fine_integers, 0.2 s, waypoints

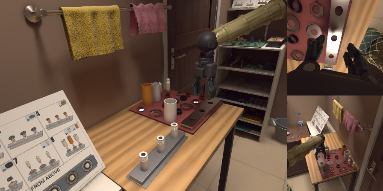R 698 -17 951, -1 -1 -100, -100 -9 1, 67. Camera 220 677 1315, 74 -54 -41, -61 -79 -6
69847,-1720,95120,23108,-21130,-36,6749

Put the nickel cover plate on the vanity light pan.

70236,-1955,91697,24239,-19939,39,6751
